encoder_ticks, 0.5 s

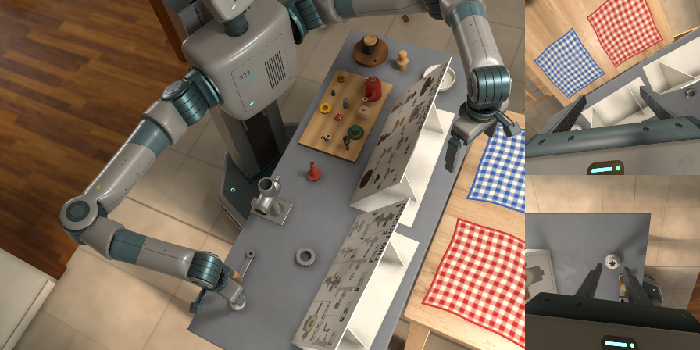R joints 117 72 -121 107 -82 83 -72, 518 -477 865, -2 3 -100, -97 -26 1, 50. L joints 117 23 -104 63 113 -98 39, 717 194 1085, 0 0 -100, 0 -100 0, 128. Torso joints 593. Base. Camera 1057 -450 2275, -47 17 -86, 62 76 -19
3377,2865,674,3270,1115,2988,1229,50,3378,2312,863,2770,3337,930,2490,128,593,0,0,2048

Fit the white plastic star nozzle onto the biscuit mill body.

3365,2864,669,3284,1083,2974,1239,50,3378,2312,863,2770,3337,930,2490,128,593,0,0,2048
